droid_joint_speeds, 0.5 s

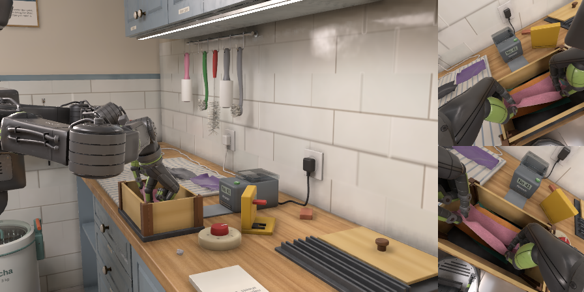R joints 80 73 -84 128 -109 72 -109, 384 -245 54, -27 23 -93, 94 -14 -31, 0, tips 16 41 123, 16 55 124, 7 45 63, -11 43 56, -22 42 51. L joints 83 9 -85 105 55 -82 93, 415 -118 86, -17 -22 -96, -98 15 14, 0, tips 15 -39 124, 16 -54 125, 7 -45 63, -10 -43 56, -22 -42 51. Torso joints 436. Base. Camera -85 -1236 406, 56 81 -17, 82 -57 -1

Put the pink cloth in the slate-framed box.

[-0.01, 0.00, 0.00, 0.01, 0.02, 0.02, 0.01, 1.00, 0.000, 0.000, 0.000, 0.000, 0.000, 0.000, 0.000, 0.000, 0.000, 0.000, 0.000, 0.000, 0.000, 0.000, 0.000, -0.01, 0.01, 0.00, 0.07, -0.01, -0.03, 0.05, 1.00, 0.000, 0.000, 0.000, 0.000, 0.000, 0.000, 0.000, 0.000, 0.000, 0.000, 0.000, 0.000, 0.000, 0.000, 0.000, 0.000, 0.000, 0.000, 0.000]
